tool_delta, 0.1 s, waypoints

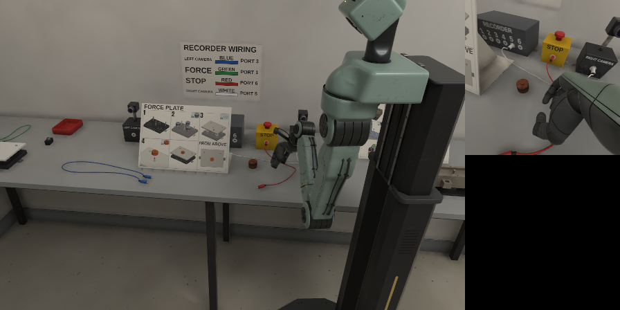R 181 850 1358, -43 89 -16, 9 22 97, 12, tips 22 34 129, 24 78 130, 7 52 89, -13 48 80. Base. Camera 1720, 0 51 86, 100 0 0

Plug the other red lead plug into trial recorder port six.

R496470510498487470499t500501500i499500500m500500500r500501500 B500500500
